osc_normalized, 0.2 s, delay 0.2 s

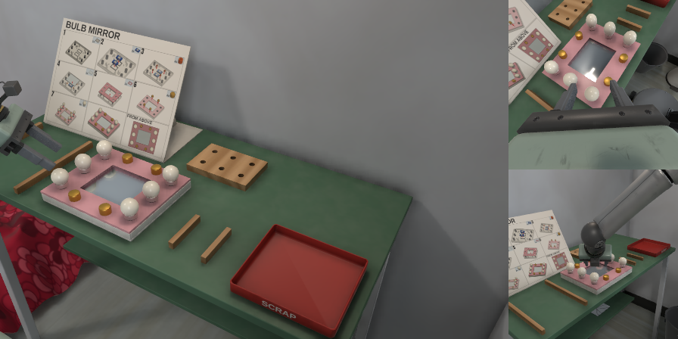R 457 241 122, 42 -55 -72, -80 -60 0, 63. Base. Camera -82 -535 702, 72 37 -58, 48 -88 3

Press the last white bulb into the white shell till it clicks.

[-0.093, -0.049, 0.133, 0.128, 0.112, 0.003, -1.00, 0.000, 0.000, 0.000]
